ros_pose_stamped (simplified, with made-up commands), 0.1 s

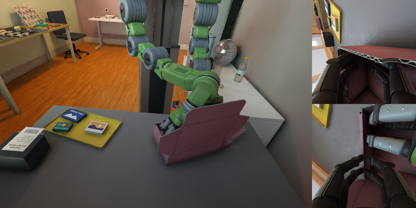R 603 -120 88, 6 -44 -90, -12 89 -44, 0, tips 19 -7 148, 18 4 144, -18 4 144, -18 -8 147. L 524 -106 30, 0 -77 -64, 2 64 -77, 23, tips 18 20 147, 18 -20 147, -18 -20 147, -18 19 147. Base. Camera 987 -275 541, -80 21 -57, 21 98 6
right_pose: {position: {x: 0.6027, y: -0.1201, z: 0.0876}, orientation: {x: -0.063, y: 0.972, z: -0.227, w: 0.015}}
right_gripper: {position: 0.0000}
right_thumb: {thumb_x: 0.0187, thumb_y: -0.0069, thumb_z: 0.1478}
right_index: {index_x: 0.0184, index_y: 0.0043, index_z: 0.1438}
right_middle: {middle_x: -0.0184, middle_y: 0.0043, middle_z: 0.1444}
right_ring: {ring_x: -0.0184, ring_y: -0.0082, ring_z: 0.1474}
left_pose: {position: {x: 0.5236, y: -0.1065, z: 0.0304}, orientation: {x: 0.011, y: 0.905, z: -0.426, w: 0.003}}
left_gripper: {position: 0.0231}
left_thumb: {thumb_x: 0.0181, thumb_y: 0.0195, thumb_z: 0.1465}
left_index: {index_x: 0.0184, index_y: -0.0196, index_z: 0.1465}
left_middle: {middle_x: -0.0184, middle_y: -0.0204, middle_z: 0.1469}
left_ring: {ring_x: -0.0184, ring_y: 0.0188, ring_z: 0.1469}
base: {forward: 0.0000, left: 0.0000, turn_left: 0.000}

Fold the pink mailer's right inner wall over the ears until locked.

right_pose: {position: {x: 0.5994, y: -0.1201, z: 0.1016}, orientation: {x: -0.065, y: 0.996, z: -0.056, w: 0.003}}
right_gripper: {position: 0.0003}
right_thumb: {thumb_x: 0.0185, thumb_y: -0.0035, thumb_z: 0.1468}
right_index: {index_x: 0.0184, index_y: 0.0040, index_z: 0.1441}
right_middle: {middle_x: -0.0184, middle_y: 0.0043, middle_z: 0.1437}
right_ring: {ring_x: -0.0184, ring_y: -0.0067, ring_z: 0.1470}
left_pose: {position: {x: 0.5209, y: -0.1085, z: 0.0181}, orientation: {x: 0.007, y: 0.905, z: -0.426, w: -0.009}}
left_gripper: {position: 0.0233}
left_index: {index_x: 0.0184, index_y: -0.0192, index_z: 0.1464}
left_middle: {middle_x: -0.0184, middle_y: -0.0351, middle_z: 0.1499}
left_ring: {ring_x: -0.0184, ring_y: 0.0502, ring_z: 0.1482}
